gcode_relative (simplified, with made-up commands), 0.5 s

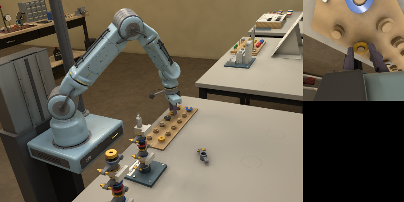R 351 390 32, 0 0 -100, 76 -65 0, 33. Base. Camera 911 -698 666, -47 77 -43, 87 49 -9

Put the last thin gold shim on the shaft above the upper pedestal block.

G91 G1 X10.7 Y-41.3 Z62.5 A0.0 B-0.1 C-3.7 S25.4
